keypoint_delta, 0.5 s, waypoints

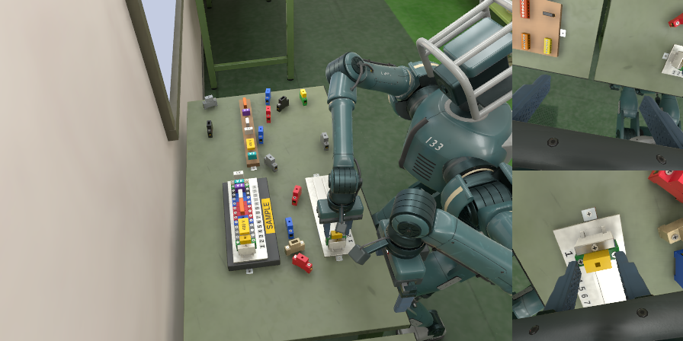R 155 969 662, -1 100 0, -100 -1 -10, 44. L 209 749 400, 0 100 1, -8 -1 100, 110. Base. Camera 1028, -5 73 68, 100 7 0

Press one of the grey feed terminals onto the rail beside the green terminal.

R488481520506499497496499505 L500500500 B500500500
